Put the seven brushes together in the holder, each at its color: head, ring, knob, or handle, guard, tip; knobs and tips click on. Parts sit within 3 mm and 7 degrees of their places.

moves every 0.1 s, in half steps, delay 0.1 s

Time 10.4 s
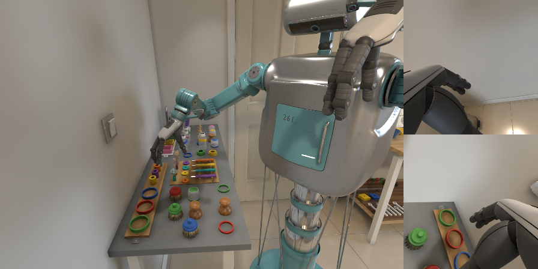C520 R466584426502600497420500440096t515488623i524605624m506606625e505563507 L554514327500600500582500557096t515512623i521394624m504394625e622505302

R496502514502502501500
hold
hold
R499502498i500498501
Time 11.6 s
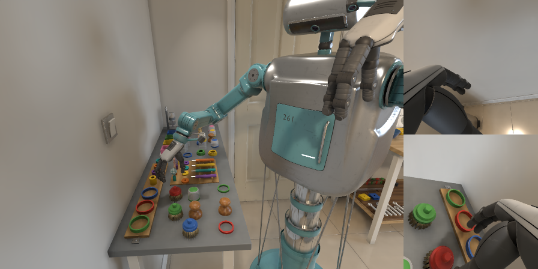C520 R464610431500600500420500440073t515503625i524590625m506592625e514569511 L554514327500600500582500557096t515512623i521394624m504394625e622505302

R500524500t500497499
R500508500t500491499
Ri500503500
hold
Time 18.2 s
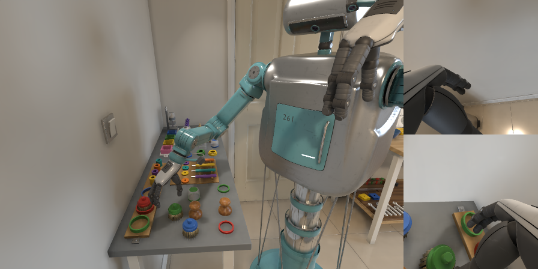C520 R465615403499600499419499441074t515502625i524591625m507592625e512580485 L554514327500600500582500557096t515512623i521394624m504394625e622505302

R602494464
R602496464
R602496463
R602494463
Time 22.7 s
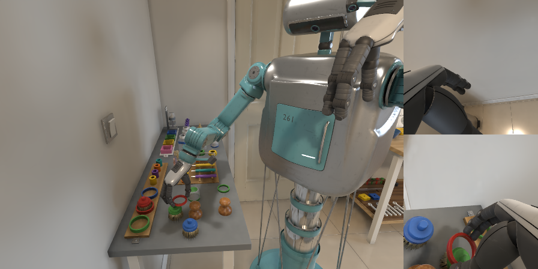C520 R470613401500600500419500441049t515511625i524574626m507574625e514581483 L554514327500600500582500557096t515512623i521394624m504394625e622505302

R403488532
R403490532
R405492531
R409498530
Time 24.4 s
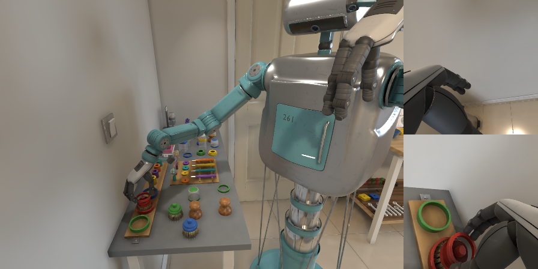C520 R436618412499600500419500441049t515511624i524574626m507574625e504572481 L554514327500600500582500557096t515512623i521394624m504394625e622505302

R500520500
R500512500
hold
hold
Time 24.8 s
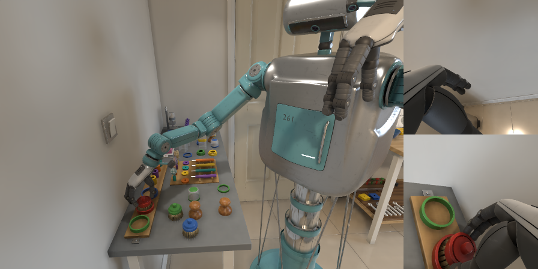C520 R436622412499600500419499441049t515511624i524574626m507574625e504573480 L554514327500600500582500557096t515512623i521394624m504394625e622505302

Rt500503500i500499500m500499500
Rt499500500i500499500m500499500
Rt500499500i500501500m500501500
Rt500498500i500502500m500502500
Rt500498500i500503500m500503500
Rt500497500i500503500m500503500
Rt500495500i500510500m500509500
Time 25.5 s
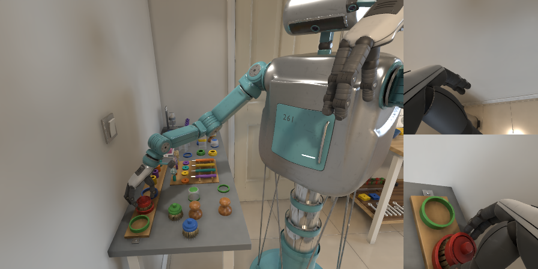C520 R436622412499600500419499441053t515508624i524577626m507577626e505573480 L554514327500600500582500557096t515512623i521394624m504394625e622505302

Rt500498500
Rt500501500i500506500
hold
R500488500t500504501m500498500
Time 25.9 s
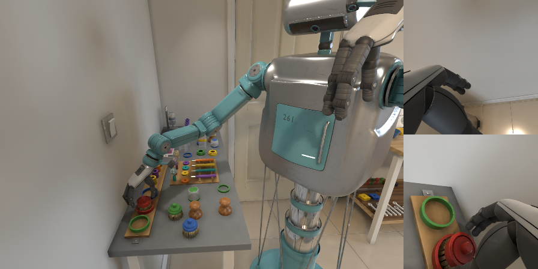C520 R436622412499600500419500441064t515506624i524585626m507585626e505573480 L554514327500600500582500557096t515512623i521394624m504394625e622505302

R500466500t500506501i499498500m500497500
R513448501500494500500t500503500i499500500m500499500e490484522
R537444500500484500500t500504500i500499500m500499500
R563458496499472498500t500499500m500501500
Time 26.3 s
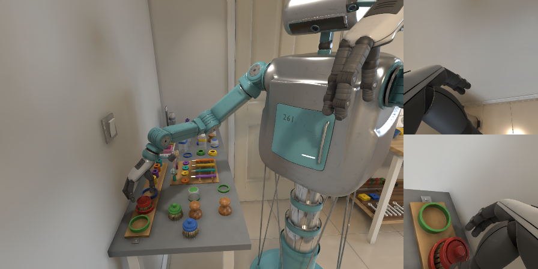C520 R438614412499600500421499439058t515511625i523584626m507583626e503571482 L554514327500600500582500557096t515512623i521394624m504394625e622505302

R581482493499466498500t500499500
R590500493499462498500
R594506494501462498500
R594506494502462499500
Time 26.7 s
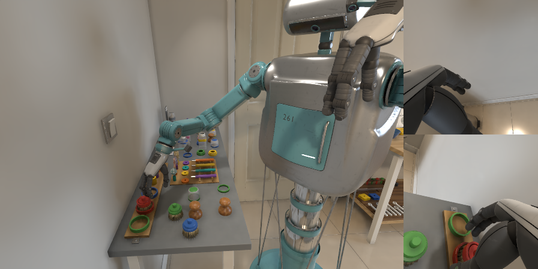C520 R452610411499600500436499423058t515511625i524584626m507583626e505571491 L554514327500600500582500557096t515512623i521394624m504394625e622505302

R592506494500462500500
R591506493499462498500
R591506493499462498500
R592506494499460498500
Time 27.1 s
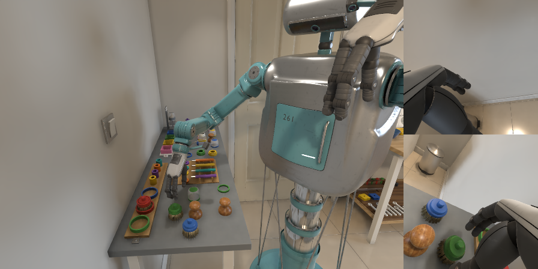C520 R475612410499600500463500407058t515510625i524584626m507583626e509572498 L554514327500600500582500557096t515512623i521394624m504394625e622505302

R592504494499460498500
R590504495499462498500
R591506493499462498500
R590506493499462498500
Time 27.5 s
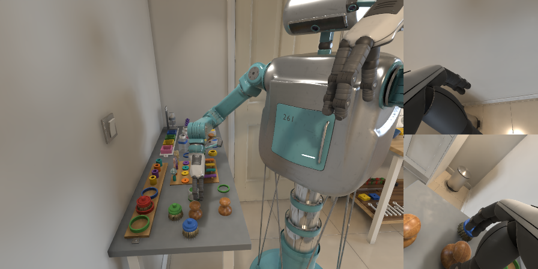C520 R494613409499600500490500400058t515510625i524584626m507583626e511572502 L554514327500600500582500557096t515512623i521394624m504394625e622505302

R588504494501464498500
R576504495502468499500
R557502496500476500500
R534502496499486498500
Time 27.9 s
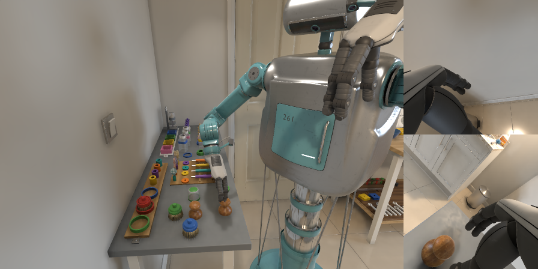C520 R511614408499600500515500401058t515510625i524584626m507583626e512573502 L554514327500600500582500557096t515512623i521394624m504394625e622505302

hold
R502500499
hold
hold
R498524501t500505500i500496500m500495500
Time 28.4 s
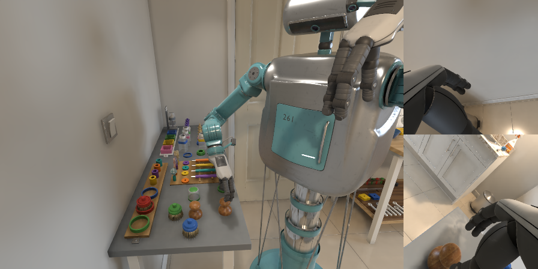C520 R514614408500600500519500402058t515510625i524584626m507583626e512574502 L554514327500600500582500557096t515512623i521394624m504394625e622505302

R499550502
R501560502i500495500m500495500
R501556502t500504500i500495500m500494500
R500542500t500504500i500495500m500494500
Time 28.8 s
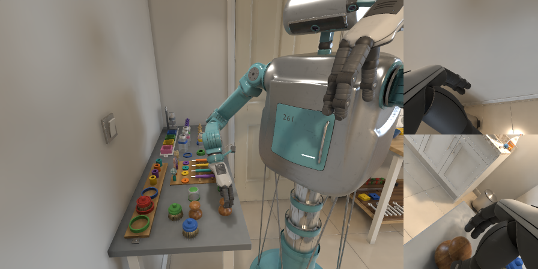C520 R514623408501600500519500402049t515515625i524580626m507578626e515576502 L554514327500600500582500557096t515512623i521394624m504394625e622505302

R500526500t500504500i500494500m500494500
R502512499t500504500i500494500m500494500
Rt500504500i500494500m500494500
R500500500t500505500i500494500m500494500
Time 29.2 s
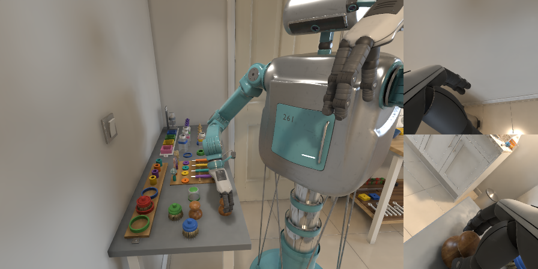C520 R514628408500600500519500402038t515519625i524573626m507571626e517577502 L554514327500600500582500557096t515512623i521394624m504394625e622505302

Rt500505500i500494500m500494500
Rt500505500i500494500m500494500
Rt500505500i500494500m500494500
Rt500501500i500493500m500499500
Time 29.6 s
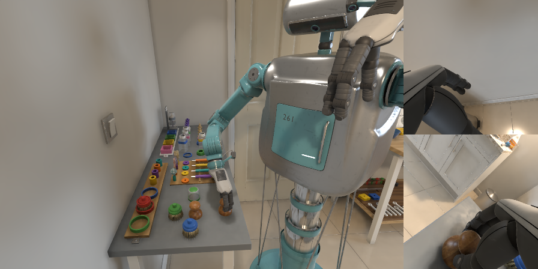C520 R514628408500600500519500402026t515524625i524566626m507565626e517577502 L554514327500600500582500557096t515512623i521394624m504394625e622505302

Ri500496500
Rt500507498i499497499m499496498
Rt501513497i499496498m499494498
hold
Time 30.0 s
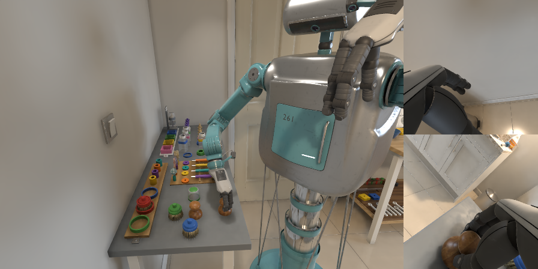C520 R514628408500600500519500402024t515525625i524563626m506564626e517577502 L554514327500600500582500557096t515512623i521394624m504394625e622505302

Rm500494498
Ri499496499
hold
hold
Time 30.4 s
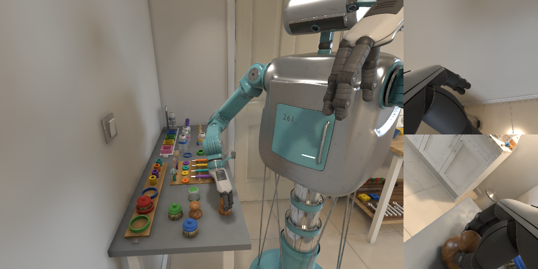C520 R514628408500600500519500402022t515526624i524562625m506564626e517577502 L554514327500600500582500557096t515512623i521394624m504394625e622505302

R500478500
R496454501
R477430500498504501500
R455422502499508502500
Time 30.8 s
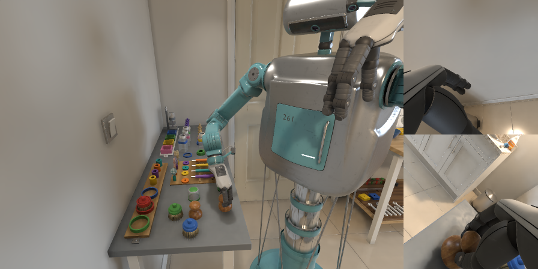C520 R513622408500600500519500402020t515527624i524562625m506562625e515576502 L554514327500600500582500557096t515512623i521394624m504394625e622505302

R427440506499514502500
R404466507499520502500
R390482507497522503500t500510498i499495499m500494498
R390484507497522505500t500511497i499494498
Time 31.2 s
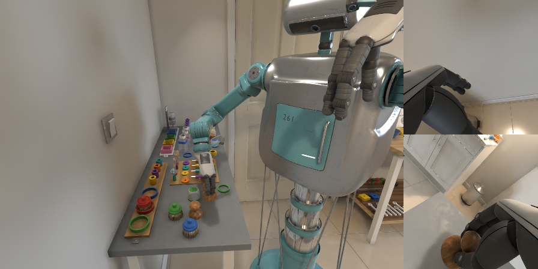C520 R497611409498600499507499400020t516527624i524562625m506562625e509570503 L554514327500600500582500557096t515512623i521394624m504394625e622505302

R390486509497522505500t500510498
R390486509497522505500t500511497
R390486509495522505500t501510498i499496499
R390486509497522505500t501511497m499494497
